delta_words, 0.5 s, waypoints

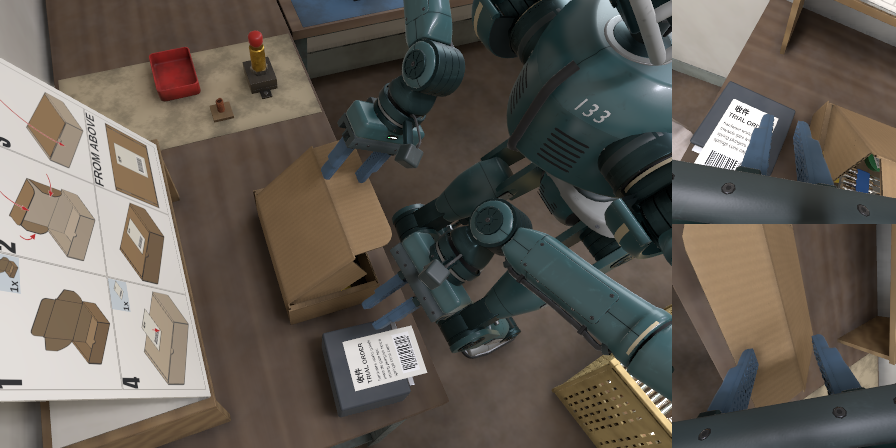R 40 625 436, -47 87 -16, -83 -50 -26, 55. L 85 673 229, -67 68 -30, -45 -5 89, 22. Base. Camera 1591, 3 88 48, 100 -4 0

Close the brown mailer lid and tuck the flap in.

R right 0 tipaway 0 open 1 L left 86 up 33 near 8 tipnear 1 cw 36 tipright 4 B500500500
